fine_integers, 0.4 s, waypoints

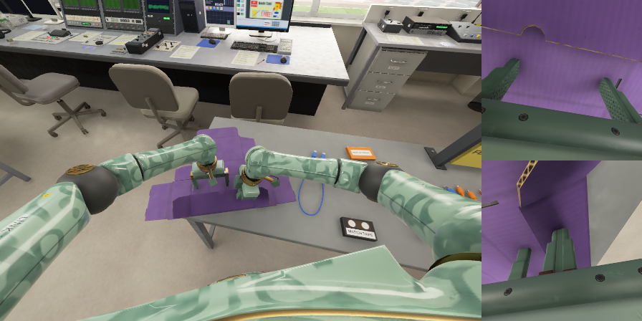R 402 -67 37, 1 29 -96, -100 6 1, 0. L 483 30 15, -6 1 -100, 8 100 0, 109. Base. Head -11 53. Camera 121 -14 626, 60 -12 -79, -20 -98 0
40160,-6710,3723,-19966,21260,3095,0,48343,3045,1527,-1251,-30752,-50,10942,0,0,0,-1999,9202

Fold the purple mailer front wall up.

40545,-6978,2788,-19968,21320,2943,0,48000,3269,330,-1300,-30541,-223,11000,-7,-10,-7,-1996,9201
